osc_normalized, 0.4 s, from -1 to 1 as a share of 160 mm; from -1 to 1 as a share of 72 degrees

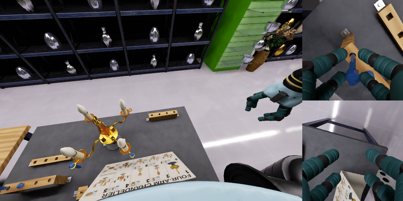R 275 -468 401, 0 0 -100, -96 -27 0, 33, tips 18 -25 131, 19 24 131, -19 24 131, -19 -24 131. L 247 674 172, 0 1 -100, 77 -64 0, 12, tips 18 14 131, 19 -14 131, -19 -17 132, -19 17 132. Base. Head -10 50. Camera 127 -13 737, 63 -11 -77, -17 -98 0

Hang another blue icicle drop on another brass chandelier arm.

[0.000, 0.000, 0.000, 0.000, 0.000, 0.000, 0.41, 0.000, 0.000, 0.000, 0.000, 0.000, 0.000, 0.000, 0.000, 0.000, 0.000, 0.000, 0.000, 0.218, -0.207, 0.337, -0.004, 0.000, -0.003, 0.78, 0.000, 0.000, 0.000, 0.000, 0.000, 0.000, 0.000, 0.015, -0.008, 0.000, -0.014, -0.007, 0.000, 0.000, 0.000, 0.000, 0.000]
